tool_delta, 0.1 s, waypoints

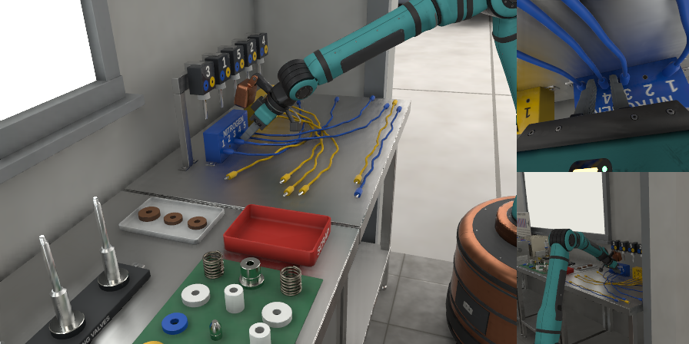R -58 515 1301, -62 74 25, -37 0 -93, 24. Camera 1349, -2 44 90, 100 6 0

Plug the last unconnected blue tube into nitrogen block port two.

R500501480500500500500
